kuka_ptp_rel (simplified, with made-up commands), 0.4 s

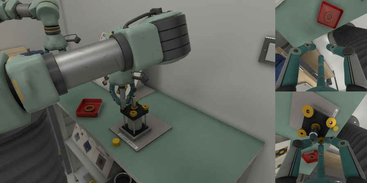R joints 99 22 -108 100 -109 88 59, 483 -69 146, -1 0 -100, -99 15 1, 17, tips 0 -17 147, 14 9 146, -14 8 147. L joints 100 56 -94 122 -118 111 -60, 411 259 219, -1 0 -100, 0 -100 0, 34, tips 0 25 146, 21 -13 147, -22 -13 147. Torso joints 385. Base. Camera 81 -571 566, 60 63 -50, 71 -70 -3

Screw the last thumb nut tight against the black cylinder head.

R: PTP_REL {A1 2.11, A2 -0.79, A3 -3.27, A4 0.13, A5 2.91, A6 -3.49, A7 -41.24}
R: GRIP(17.3)
R: SET_index({index_x 1.2, index_y 0.0, index_z 0.0})
R: SET_middle({middle_x 0.1, middle_y 1.9, middle_z -0.1})
